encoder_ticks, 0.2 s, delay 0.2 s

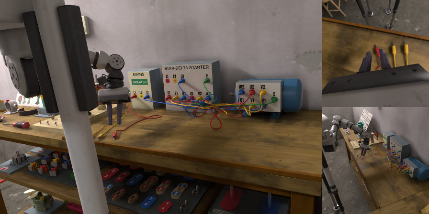R joints -55 109 109 118 53 79 -57, 558 -12 58, -49 -8 -87, -15 99 0, 23. Torso joints 572. Base. Camera -287 -426 343, 93 26 -26, 24 -97 -11
1418,3286,3284,3393,2654,2952,1395,23,572,0,0,2048

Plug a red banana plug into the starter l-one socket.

1408,3288,3289,3396,2655,2946,1387,23,572,0,0,2048
